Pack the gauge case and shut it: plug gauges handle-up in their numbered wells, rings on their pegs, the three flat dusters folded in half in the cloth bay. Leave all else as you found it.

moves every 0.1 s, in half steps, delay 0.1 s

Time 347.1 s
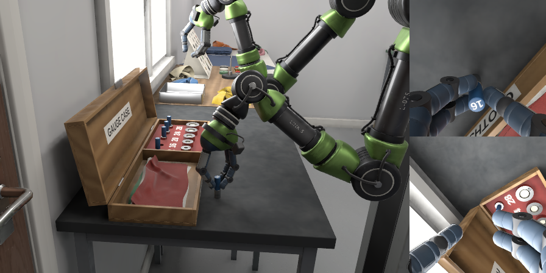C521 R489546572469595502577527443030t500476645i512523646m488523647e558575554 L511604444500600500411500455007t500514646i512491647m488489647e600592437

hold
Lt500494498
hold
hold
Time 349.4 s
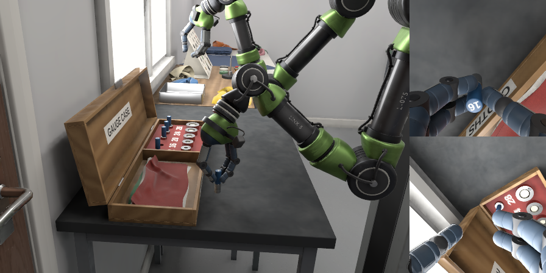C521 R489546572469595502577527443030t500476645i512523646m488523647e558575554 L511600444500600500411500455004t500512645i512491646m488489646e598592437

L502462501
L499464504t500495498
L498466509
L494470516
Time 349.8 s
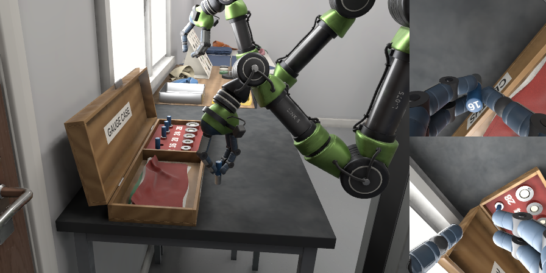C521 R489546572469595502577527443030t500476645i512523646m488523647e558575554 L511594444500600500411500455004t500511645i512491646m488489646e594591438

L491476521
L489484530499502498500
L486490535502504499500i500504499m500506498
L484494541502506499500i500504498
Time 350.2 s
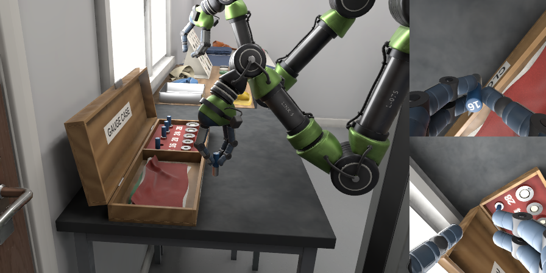C521 R489546572469595502577527443030t500476645i512523646m488523647e558575554 L509590448500600500411500455004t500511645i512491646m488489646e590591440

L479498547502506499500t500494497i500505498m500507497
L477498554
L475500560502504499500
L472498567502506499500
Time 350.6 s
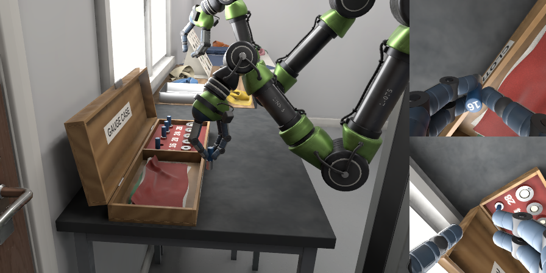C521 R489546572469595502577527443030t500476645i512523646m488523647e558575554 L506590455501600501409501458004t500511645i512491646m488489646e585590442

L469500572
L467498573502506499500
L466498575502506499500
L468498575502506499500
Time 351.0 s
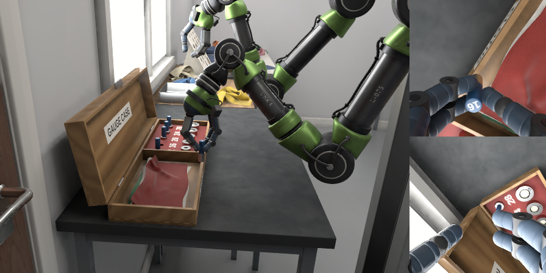C521 R489546572469595502577527443030t500476645i512523646m488523647e558575554 L500590467501600501408502461004t500511645i512491646m488489646e580587447

L466498575502506499500
L468500575502506499500
L466500575502508499500
L468500575
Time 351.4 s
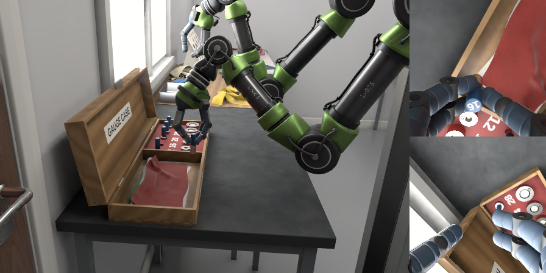C521 R489546572469595502577527443030t500476645i512523646m488523647e558575554 L494590479502600502407503464004t500511645i512491646m488489646e573584452

L468498575502506499500
L469498570502506499500
L472498565502506499500
L474498559502506499500
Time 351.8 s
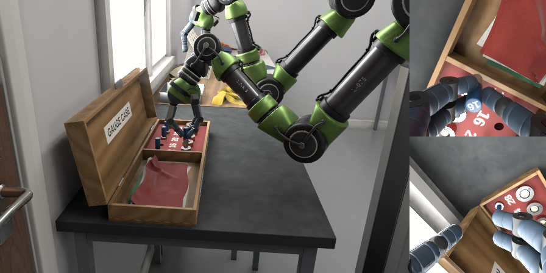C521 R489546572469595502577527443030t500476645i512523646m488523647e558575554 L489590491503600502406503467004t500511645i512491646m488489646e568580458

L476498552502506499500
L475498546502506499500
L473498540
L470500535
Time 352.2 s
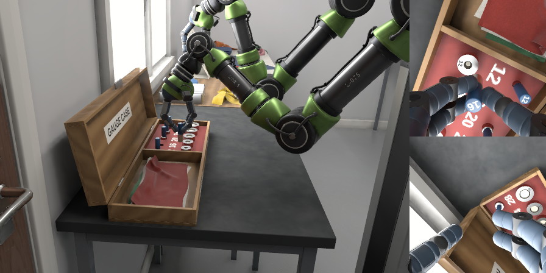C521 R489546572469595502577527443030t500476645i512523646m488523647e558575554 L484590500504600502405504470004t500511645i512491646m488489646e563577463

L469500531502502499500
L464500528
L463500524502504499500
L462498522
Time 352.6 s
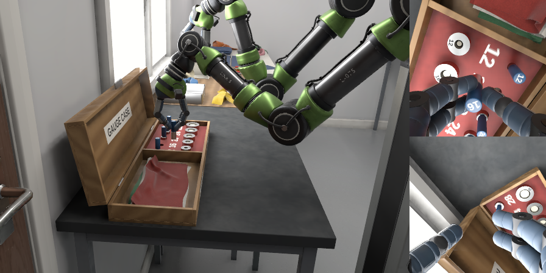C521 R489546572469595502577527443030t500476645i512523646m488523647e558575554 L478591505504600503404505471004t500511645i512491646m488489646e559573466

L464498520501504502500
L468498519501504502500
L471502516
L478506512502502499500
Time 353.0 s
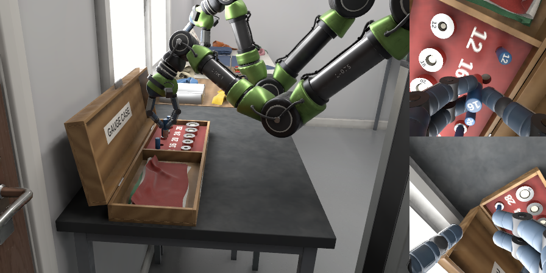C521 R489546572469595502577527443030t500476645i512523646m488523647e558575554 L472591509504600503404505474004t500511645i512491646m488489646e555569469

L484510508
L489514505
L494518502
L498520501
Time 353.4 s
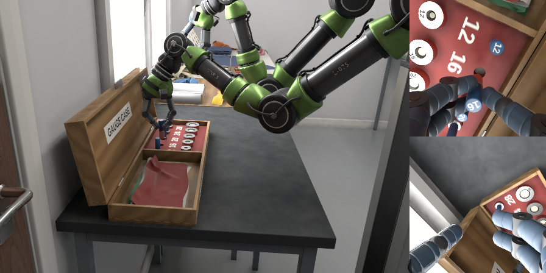C521 R489546572469595502577527443030t500476645i512523646m488523647e558575554 L469593510505600503404506474004t500511645i512491646m488489646e553566470

L501522498
L501518498
L501514498
hold
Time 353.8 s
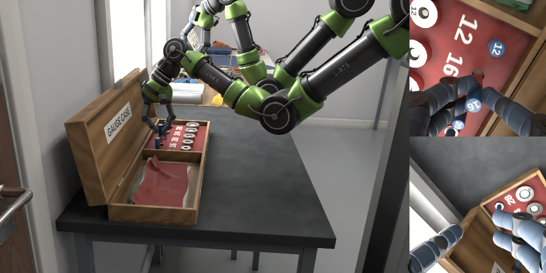C521 R489546572469595502577527443030t500476645i512523646m488523647e558575554 L469596511505600504404505474004t500511645i512491646m488489646e553567470

hold
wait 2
L502500499498500501500
hold
L501500498496500501500
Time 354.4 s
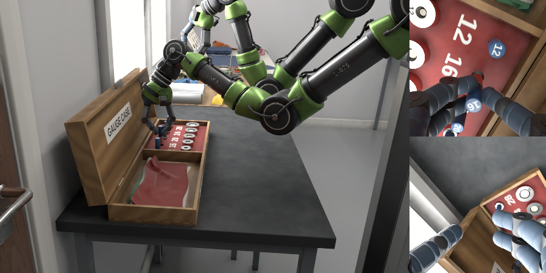C521 R489546572469595502577527443030t500476645i512523646m488523647e558575554 L469597511505600503404505474004t500511645i512491646m488489646e553567469

L501502498
L503504497
L503506497
L503508497
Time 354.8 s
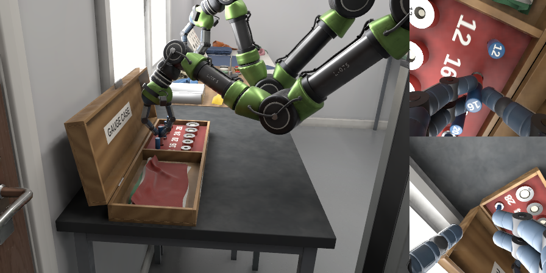C521 R489546572469595502577527443030t500476645i512523646m488523647e558575554 L469598511504600502404505474004t500511645i512491646m488489646e553567470

L501508498
L501510498
L502510499
L502510499
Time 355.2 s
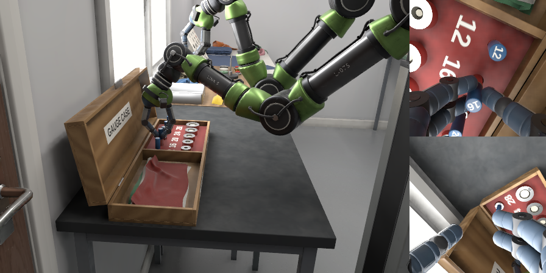C521 R489546572469595502577527443030t500476645i512523646m488523647e558575554 L469600510504600502404505474004t500511645i512491646m488489646e554567470

L502510499
L501508498
L503508497
hold
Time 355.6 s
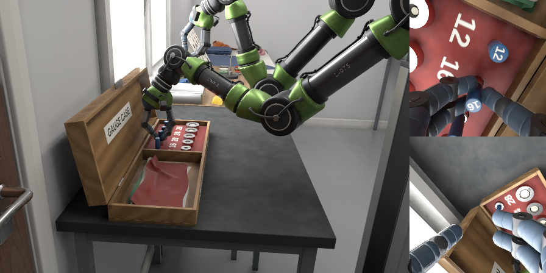C521 R489546572469595502577527443030t500476645i512523646m488523647e558575554 L469602511504600502404505474004t500511645i512491646m488489646e554568469

hold
hold
hold
Lt500497499i500502499m500504498
Lt500501500i500501500m500501500
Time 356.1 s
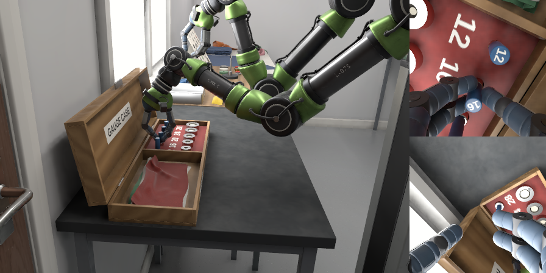C521 R489546572469595502577527443030t500476645i512523646m488523647e558575554 L469602510504600502404505474004t500511645i512491646m488489646e554568469

Lt500502500i500498500m500498500
Lt500503500i500497500m500497500
Lt500503500i500495500m500496500
Lt500508500i500490500m500491500
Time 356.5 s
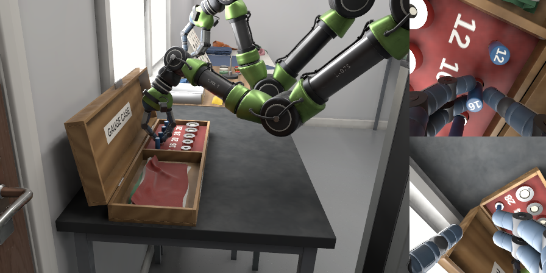C521 R489546572469595502577527443030t500476645i512523646m488523647e558575554 L469602510504600502404505474009t500514645i512489646m488487646e554568469

Li500490500
hold
Lt500503500
hold
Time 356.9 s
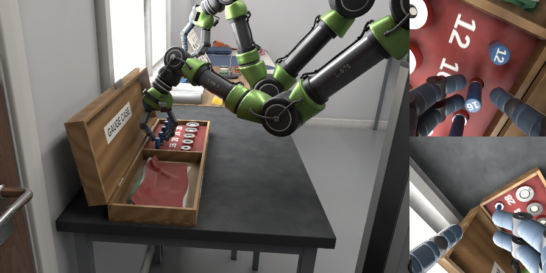C521 R489546572469595502577527443030t500476645i512523646m488523647e558575554 L469602510504600502404505474025t500521645i512479646m488479646e554568469

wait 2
Rt500504500i500495500m500495500 L501492498
L501484498
Rm500495500 L501470498
Rt500504500i500496500m500497500 L501462498
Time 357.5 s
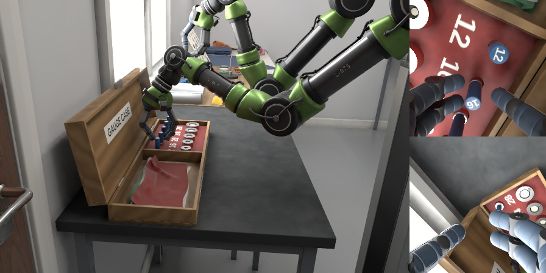C521 R489546572469595502577527443023t500479645i512519646m488519647e558575554 L469601510504600502404505474027t500522645i512479646m488479647e554568469

Rt500503499i500497499m500497499 L503456497
Rt500502500i500498500m500499500 L505454495
Rt500503499i500497499m500496499 L509456487
Rt500507498i500494498m500493498 L515462479
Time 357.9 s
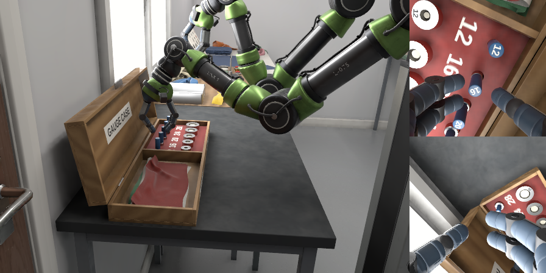C521 R489546572469595502577527443017t500482645i512516646m488516646e558575554 L469594510504600502404505474027t500522645i512479646m488479647e553567470

Rt500501500i500499500m500499500 L523472469499498502500
Rt500498501i500502501m500503501 L531480459
Rt500496502 L538486449499496502500
L546492438499496502500
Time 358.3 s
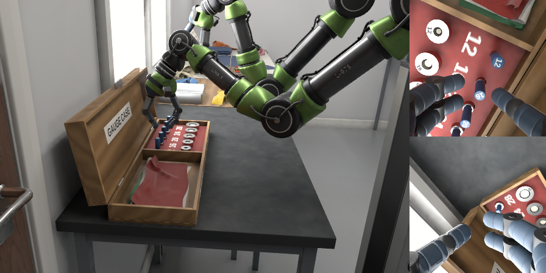C521 R489546572469595502577526443014t500484645i512515646m488515646e558575554 L473590505503600501404503473027t500522645i512479646m488479647e555569468

L553494428499494502500
L558496421499494502500
R500498492 L561494418499494502500
R498498484500498500500 L563494415497494503500
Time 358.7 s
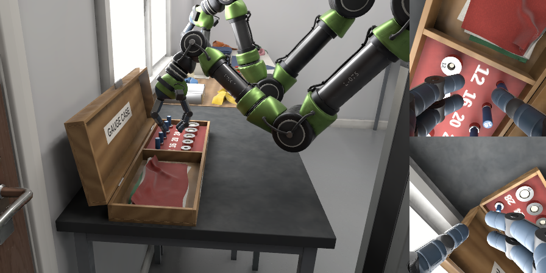C521 R489546572469595502577526443017t500482645i512516646m488516647e558575555 L481589494501600501404501470027t500522645i512479646m488479647e561575463

R493496473501496498500 L563496411499492502500
R491496465501492498500 L563498409498490501500
R485496452503490497500 L564500405498490501500
R483496442503488497500 L565500400498488501500
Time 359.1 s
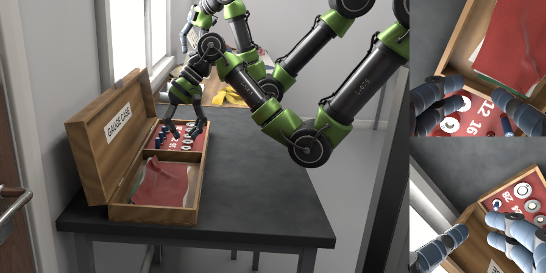C521 R488546568470595501579526445017t500482645i512516646m488516647e557574553 L491589480499600500406500466027t500522645i512479646m488479647e570582455

R477496429503486495500 L566500396500488500500
R473494420503484495500 L568500395499486498500
R467494407505482495500 L568500395499486498500
R465494398505480495500 L568500395499488498500
